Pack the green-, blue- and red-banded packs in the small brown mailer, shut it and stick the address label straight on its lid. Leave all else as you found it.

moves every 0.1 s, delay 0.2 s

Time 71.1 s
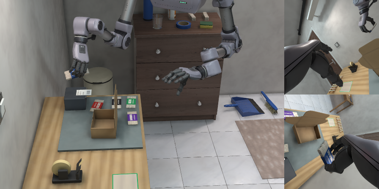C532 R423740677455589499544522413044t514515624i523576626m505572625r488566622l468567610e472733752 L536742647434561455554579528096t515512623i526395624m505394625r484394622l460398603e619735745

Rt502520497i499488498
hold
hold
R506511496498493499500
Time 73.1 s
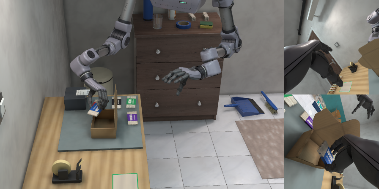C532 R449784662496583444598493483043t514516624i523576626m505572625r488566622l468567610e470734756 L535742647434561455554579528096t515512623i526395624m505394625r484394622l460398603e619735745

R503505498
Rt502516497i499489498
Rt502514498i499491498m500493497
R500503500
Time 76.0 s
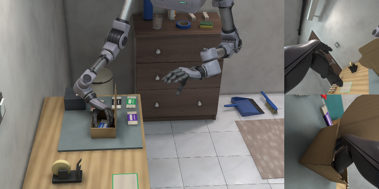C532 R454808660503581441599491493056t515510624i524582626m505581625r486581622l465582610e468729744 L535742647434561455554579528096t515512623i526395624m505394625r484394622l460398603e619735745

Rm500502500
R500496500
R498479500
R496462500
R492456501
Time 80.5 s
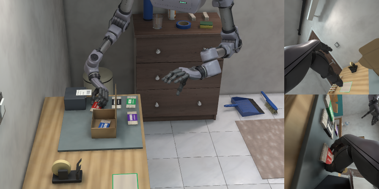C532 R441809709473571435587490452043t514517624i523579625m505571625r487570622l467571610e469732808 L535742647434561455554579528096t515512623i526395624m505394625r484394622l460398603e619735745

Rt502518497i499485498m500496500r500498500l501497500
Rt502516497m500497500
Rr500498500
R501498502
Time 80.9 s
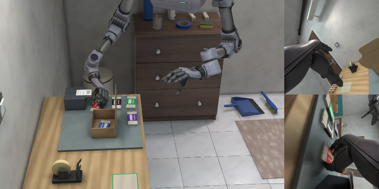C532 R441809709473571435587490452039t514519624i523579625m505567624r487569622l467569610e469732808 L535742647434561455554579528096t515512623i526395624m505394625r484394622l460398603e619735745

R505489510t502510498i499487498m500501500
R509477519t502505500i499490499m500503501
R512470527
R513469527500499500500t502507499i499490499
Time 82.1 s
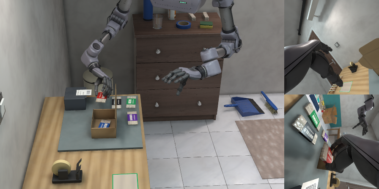C532 R449789698489570429596489474037t513520624i523579626m505566624r487567622l468568610e466732804 L535742647435561455554579528096t515512623i526395624m505394625r484394622l460398603e619735745

R502498447501491500500
R502499447501492500500
R503500448501492500500
R503500451501492501500
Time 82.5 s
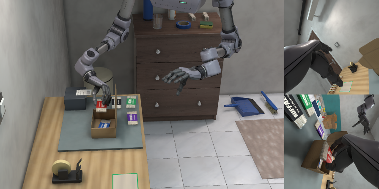C532 R450788677498570428598489486037t514520624i523579626m505564623r488566622l468567610e468737782 L535742647435561455554579528096t515512623i526395624m505394625r484394622l460398603e619735745

R502499469501495501500
R501500490
Rt503514497i499484497
Rt503508499i499487498m500502501
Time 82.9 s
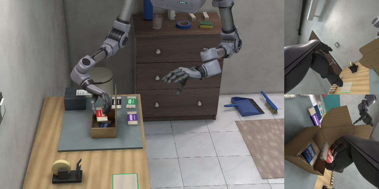C532 R451788661504571429599490495037t514520624i523579626m505564623r488566622l468567610e468734758 L535742646434561455554579528096t515512623i526395624m505394625r484394622l460398603e619735745

R500501499t503506499i499489498
R502513501500499500500t502507499m500502501
R504525502500498500500t501509499i499490499
R505530502i499491499
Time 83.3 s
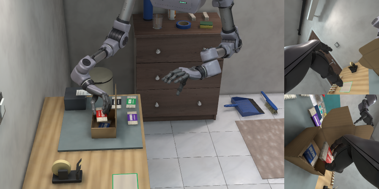C532 R452790661504571429599490496039t515517624i523577625m505566624r488566622l468567610e468734757 L535742647434561455554579528096t515512623i526395624m505394625r484394622l460398603e619735745

R504530501t501512498i499490499
R502524500t502514498i499489499m500499500
R501519500t502515497i499488498
R500510500t502516497i499486497m500498499
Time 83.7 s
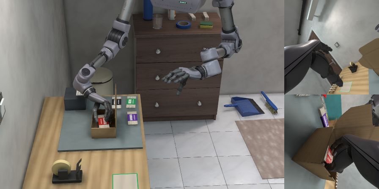C532 R454803661505571429599490497039t515518624i523578626m505566625r488566622l468567610e467732752 L535742647434561455554579528096t515512623i526395624m505394625r484394622l460398603e619735745

R500503501t502514498i499486498m500499500
Rt501507499i499489498m500501500
Ri499489499
Rt501506499i499492499
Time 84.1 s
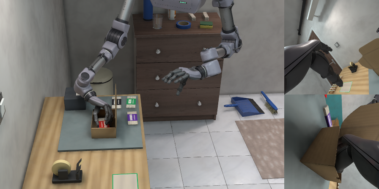C532 R454805662505571429599490497038t514519624i523578626m505565624r488566622l468567610e467731750 L535742647434561455554579528096t515512623i526395624m505394625r484394622l460398603e619735745

Rt500503500i500498500m500499500
R500499500t500501500i500501500m500499500
Rt500501500i500501500r500501500l500501500
Rt501500500i500501500m500501500r500502500l500502500
Rt500499500i500501500m500502500
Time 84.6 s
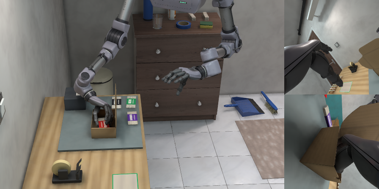C532 R454805662505571429599490497040t514517624i523580626m505565624r488566622l468567610e467731750 L535742647434561455554579528096t515512623i526395624m505394625r484394622l460398603e619735745

Rt500497500i500503500m500504500r500504500l499504500
Rt500493500i501507500m500509501r499508500l498508500
Rm500514501r499511500l498511500
Ri500503500r499511500l498510500
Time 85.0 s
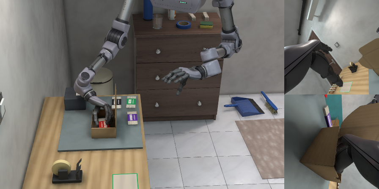C532 R454805662505571429599490497044t514516624i524582626m505568624r487569622l467570610e467731750 L535742647434561455554579528096t515512623i526395624m505394625r484394622l460398603e619735745

Rt501497500i500499500r499508500l499507500
Ri500497500m500503500
Rt501499500i500497500
Rt500501500i500501500
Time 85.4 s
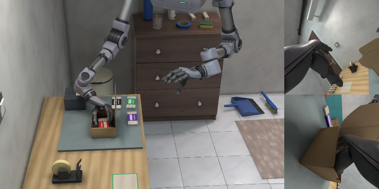C532 R454805662505571429599490497058t515510624i524586626m505581625r486581622l465582610e467731750 L535742647434561455554579528096t515512623i526395624m505394625r484394622l460398603e619735745

Rt500502500i500498500
Rt500504500i500499500m500499500
Rt500508500i500496500m500498500
R500497499t500513499i500494500m500497500
R498481499t500498500i500499500m500501500
R496464500
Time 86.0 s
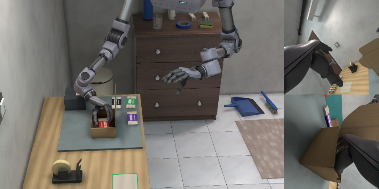C532 R454805661505571429599490497048t515517624i524581626m505580625r486582622l465582610e467731750 L535742647434561455554579528096t515512623i526395624m505394625r484394622l460398603e619735745

R489458501
R483463502t500497500
R480477513
R482492527500500499500
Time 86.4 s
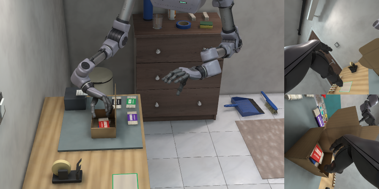C532 R449789662505571430599490497055t515512624i524582626m505582625r486582622l465582610e466733757 L535742647434561455554579528096t515512623i526395624m505394625r484394622l460398603e619735745

R489504541500501499500
R495510547
R502513549500502499500
R506513549
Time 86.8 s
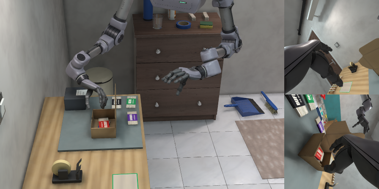C532 R444788675504571430599490496055t515512624i524582626m505582625r486582622l465582610e462734768 L535742647434561455554579528096t515512623i526395624m505394625r484394622l460398603e619735745

R512511547500502500500
R518510547501502500500
R526508543501501500500
R532505537500501500500
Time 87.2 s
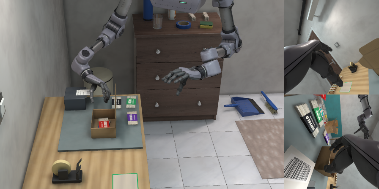C532 R448793698502572430599489492055t515512624i524582626m505582625r486582622l465582610e463733796 L535742647434561455554579528096t515512623i526395624m505394625r484394622l460398603e619735745

R539502532
R543498527
R545495522
R546493518499500500500
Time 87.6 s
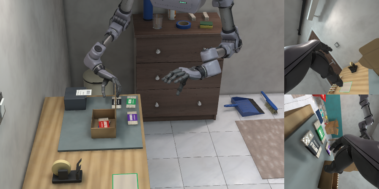C532 R465794713501572430599490491055t515512624i524582626m505582625r486582622l465582610e473731813 L535742647434561455554579528096t515512623i526395624m505394625r484394622l460398603e619735745

R548491517
R544491516499501500500
R527495510
R508499503500500500500
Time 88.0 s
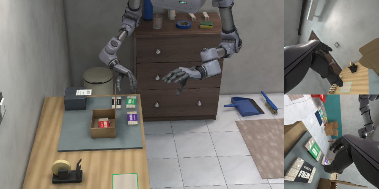C532 R485790721500571429599490490055t515512624i524582626m505582625r486582622l465582610e492728823 L535742647434561455554579528096t515512623i526395624m505394625r484394622l460398603e619735745

R499499499
hold
R500503499t500498500i500501500m500502500r500502500l500501500
R500516496t500495500i500505500m500505500r500505500l499505500
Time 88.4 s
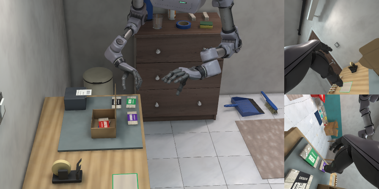C532 R487790722500571429599490490055t515512624i524582626m505582625r486582622l465582610e495728823 L535742647434561455554579528096t515512623i526395624m505394625r484394622l460398603e619735745

R500529492t500494500m500506500l500502500
R501533492t500496500m500504500l499503500
R501530495
R500525498r500501500
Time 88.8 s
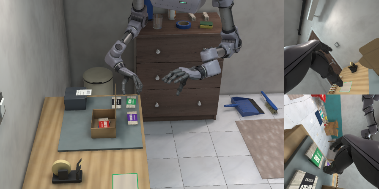C532 R487800719500571429599490490065t515507624i524586626m505587625r486587622l464586610e496731817 L535742647435561455554579528096t515512623i526395624m505394625r484394622l460398603e619735745

R500521499
R500512500
hold
hold
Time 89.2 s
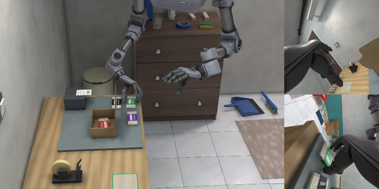C532 R487809718500571429599490490065t514507624i524586626m505587625r486587622l463587610e496734812 L535742647434561455554579528096t515512623i526395624m505394625r484394622l460398603e619735745

hold
Rt501503500i500498500m500496500r500497500l501498500
Rt501507500i500495500m500493500r501493500l501494500
Rt501510500i499492500m500490500r501490500l502492500
Rt501512500i499490500m500489500r501489500l502491499
Rt501511500i499489500m500489500r501489500l502490500
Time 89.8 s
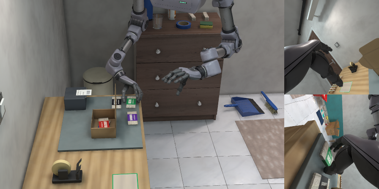C532 R487809719500571429599490490061t514508624i524585626m505584625r486585622l464584610e496734812 L535742647434561455554579528096t515512623i526395624m505394625r484394622l460398603e619735745

Rt501510500i499489500m500495500r500495500l502491500
Rt500497500i500499499m500495500r500495500l501496500
R499501500t501503499i500495498m500500499r500496500l501496500
Rt501511498i499492498m500498499
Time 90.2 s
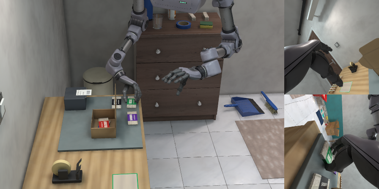C532 R487809719500571429599490490042t515517625i523578627m505572625r487572622l467571610e496733813 L535742647434561455554579528096t515512623i526395624m505394625r484394622l460398603e619735745

Rt502519496i499488498m500497498
Rt502519496m500497499
Ri499486498m500497499r500499500l500499500
Rt503517497m500498500
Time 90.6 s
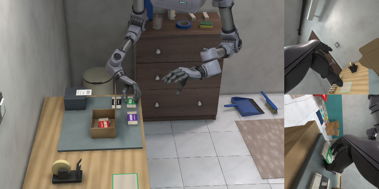C532 R487809719500571429599490490039t514519624i523578625m505569624r487568622l467569610e496734813 L535742647434561455554579528096t515512623i526395624m505394625r484394622l460398603e619735745

hold
hold
R500485500
R497471499499499499500
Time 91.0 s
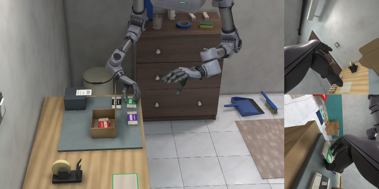C532 R487809719500571429599490490038t514519624i523578625m505566624r487567622l468568610e496734813 L535742647434561455554579528096t515512623i526395624m505394625r484394622l460398603e619735745

R484470500496497497500t502510499i499487499m500501501
R471474500493495495500t503512498i499486498
R462472501491494494500t503514497i499485497
R460469501491495494500t503517496i499485497m500499499
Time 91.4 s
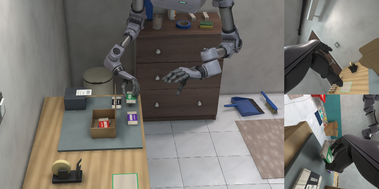C532 R483798719504568427599487493038t514519624i523578626m505567624r487567622l468568610e485731818 L536742647434561455554579528096t515512623i526395624m505394625r484394622l460398603e619735745

R462467498492496495500
R463466494493497496500t502517497
R464467487494498497500
R465470480496498498500
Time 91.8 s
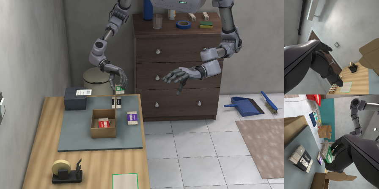C532 R468786718514559421598479502038t515519624i523578626m505566624r487567622l468568610e465724820 L535742647434561455554579528096t515512623i526395624m505394625r484394622l460398603e619735745

R469481470
R473492461500499501500
R482504456502501503500t503514498i499486498m500501501
R488513453505502504500t503512498i499487498
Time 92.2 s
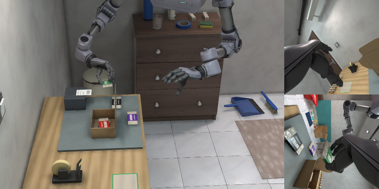C532 R452773707518554418597476506038t514519624i523578626m505566623r487567622l468568610e450723809 L535742647434561455554579528096t515512623i526395624m505394625r484394622l460398603e619735745

R495517452507503505500t503514497i499486498
R500517452507503505500t503516497i499485498
R504517452507503504500t502517497m500499500
R507517450507502504500
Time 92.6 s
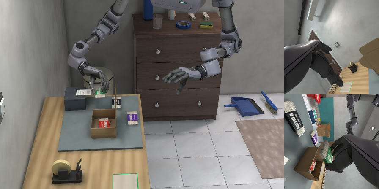C532 R447779687513561422598482502038t515519624i523578626m505567624r487567622l468568610e458733785 L535742647435561455554579528096t515512623i526395624m505394625r484394622l460398603e619735745

R508515451507502505500
R508513456506502505500
R505508472
hold
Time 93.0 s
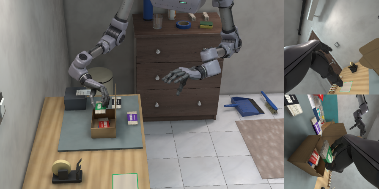C532 R450786666507569428599488498037t514520624i523579626m505566624r487567622l468568610e466734760 L535742647435561455554579528096t515512623i526395624m505394625r484394622l460398603e619735745

R499501502501500501500
Rt503510498i499487498m500502500
R501499499t502505499i499489498m500503500
R501502500
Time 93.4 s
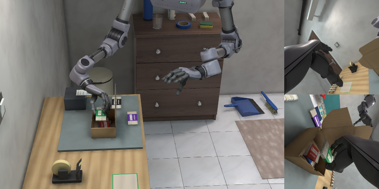C532 R451788662505571430599490497037t514520624i523579626m505566624r487567622l468568610e467733757 L535742647434561455554579528096t515512623i526395624m505394625r484394622l460398603e619735745

R504517501i499490499
R507532500500499500500t501509499i499492499
R506534500
R503527500t502511499i499491499m500499500
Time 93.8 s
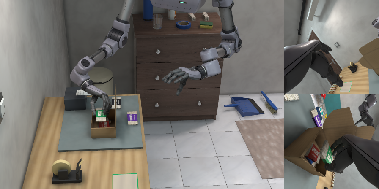C532 R452793662506571430599490498041t515517624i523577625m505569624r487567622l468568610e468733755 L535742647434561455554579528096t515512623i526395624m505394625r484394622l460398603e619735745

R501515501t502513498i499490499
Rt502514498i499489499m500498500
Rt501512498m500499500
Rt501507499i499491498m500501500
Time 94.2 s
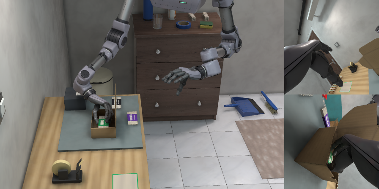C532 R454803662506571430599490498040t515518624i523578626m505568624r487567622l468568610e467731751 L535742647434561455554579528096t515512623i526395624m505394625r484394622l460398603e619735745

Rt501505499i499493499
Rt501502500i500498500m500501500
R500499500t500501500i500501500m500499500
Rt500501500i500501500m500499500r500501500l500501500
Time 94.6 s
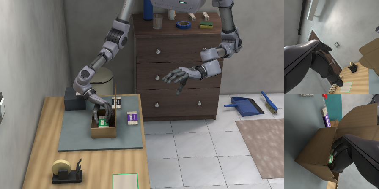C532 R454803662506571430599490498041t515517624i523578626m505569624r487567622l468568610e467731751 L535742647434561455554579528096t515512623i526395624m505394625r484394622l460398603e619735745

Rt500499500i500501500m500501500r500502500l500502500
Ri500501500m500502500
Rt500497500i500503500m500504500r500504500l499504500
Rt500494500i501506500m500509501r499508500l498508500
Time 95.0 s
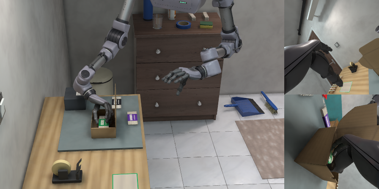C532 R454802662506571430599490498042t515517624i523580626m505568624r487568622l467569610e467732751 L535742647434561455554579528096t515512623i526395624m505394625r484394622l460398603e619735745

Rt500495500i500504500m500511501r499511500l498511500
Rt500497500i500501500r499510500l498509500
Ri500498500m500505500l499506500
Ri500497500
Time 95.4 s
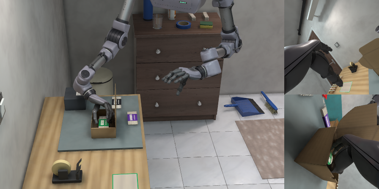C532 R454802662506571430599490498055t515512624i524585626m505578625r486578622l465579610e467732751 L535742647434561455554579528096t515512623i526395624m505394625r484394622l460398603e619735745

hold
hold
R498480499
R494460499
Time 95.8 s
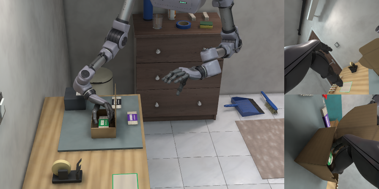C532 R454802662506571430599490498055t515511624i524582626m505581625r486582622l464583610e467732751 L535742647434561455554579528096t515512623i526395624m505394625r484394622l460398603e619735745

R483457500
R474467501501499501500
R478477508504493503500
R490487518508488505500
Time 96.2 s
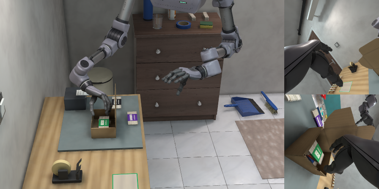C532 R447786662505571430600491499055t515511624i524582626m505582625r486582622l464583610e464732756 L535742647434561455554579528096t515512623i526395624m505394625r484394622l460398603e619735745

R498492526510486506500
R498493528509486505500
R498496519506491503500
R500499507
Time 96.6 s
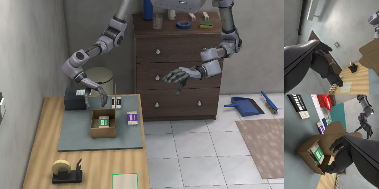C532 R444782672512580441598498517055t515511624i524582626m505582625r486582622l464583610e461731757 L535742647434561455554579528096t515512623i526395624m505394625r484394622l460398603e619735745

hold
hold
B501501500
B505505497
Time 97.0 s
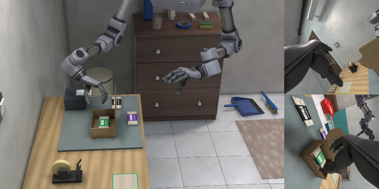C532 R444782674513581443598498520055t515511624i524582626m505582625r486582622l464583610e461731757 L535742647434561455554579528096t515512623i526395624m505394625r484394622l460398603e619735745

R500500499 B512513491
B521522484
B529530478
B536536474
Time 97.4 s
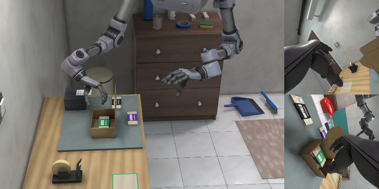C532 R444782671512581443598498518055t515511624i524582626m505582625r486582622l464583610e462731755 L535742643434561456554579528096t515512623i526395624m505394625r484394622l460398603e620735741

B541541471
B544544468
B546545466
B544543468
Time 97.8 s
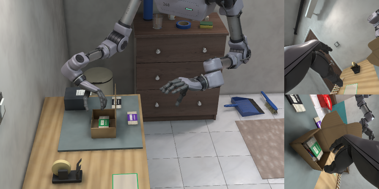C532 R444782656506581442600498509055t515511624i524582626m505582625r486582622l464583610e470731737 L532742619430561463557579522096t515512623i526395624m505394625r484394622l460398603e626735707

B541541470
B537537473
B530531477
B522523483
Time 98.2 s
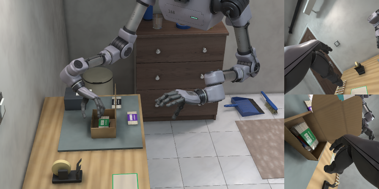C532 R443782641501581442600498499055t515511624i524582626m505582625r486582622l464583610e476731720 L526742596427561469559579517096t515512623i526395624m505394625r484394622l460398603e628735675

B514514490
hold
hold
hold
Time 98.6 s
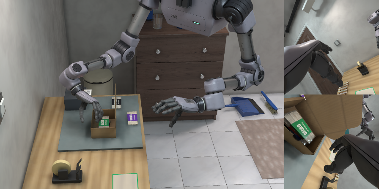C532 R442782635499581442600498496055t515511624i524582626m505582625r486582622l464583610e478731713 L524742588426561472559579515096t515512623i526395624m505394625r484394622l460398603e628735664

hold
hold
hold
hold
